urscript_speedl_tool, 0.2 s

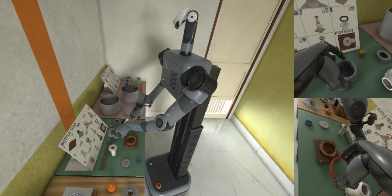R -68 806 863, 0 100 -1, -67 -1 -74, 62, tips 17 7 124, 27 86 125, 6 86 124, -13 42 59. L -237 874 791, 8 82 56, 100 -8 -3, 40, tips 17 -8 124, 27 -86 125, 6 -44 75, -13 -40 67. Base. Camera 930, 2 54 84, 100 -4 0

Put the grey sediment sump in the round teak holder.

speedl(in_tool([0.000, 0.000, 0.000, 0.00, 0.00, 0.00]), a=5) # right
rq_move(129) # right
set_thumb([0.000, 0.000, 0.000]) # right
set_index([0.000, 0.000, 0.000]) # right
set_middle([0.000, 0.000, 0.000]) # right
set_ring([0.000, 0.000, 0.000]) # right
speedl(in_tool([0.000, 0.000, 0.000, 0.00, 0.00, 0.00]), a=5) # left
rq_move(182) # left
set_thumb([-0.001, -0.031, 0.003]) # left
set_index([-0.003, 0.032, 0.003]) # left
set_middle([0.000, 0.000, 0.000]) # left
set_ring([0.000, 0.000, 0.000]) # left
set_base([0.000, 0.000, 0.00])
